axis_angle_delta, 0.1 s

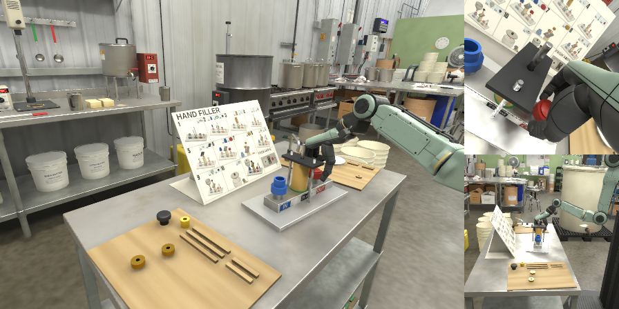R 540 -94 86, 0 0 -100, 100 -1 0, 28, tips 20 25 148, 20 90 150, 7 52 90, -13 49 80. Base. Camera 121 613 437, 71 -60 -36, -64 -77 3

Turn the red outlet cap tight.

position: 0.2 -3.4 0.0; rotation: 0.89 0.37 -0.26 0.2; gripper: 2.6; thumb: 0.0 0.1 0.0; index: -0.1 -0.2 0.0; middle: 0.0 0.0 0.0; ring: 0.0 0.0 0.0
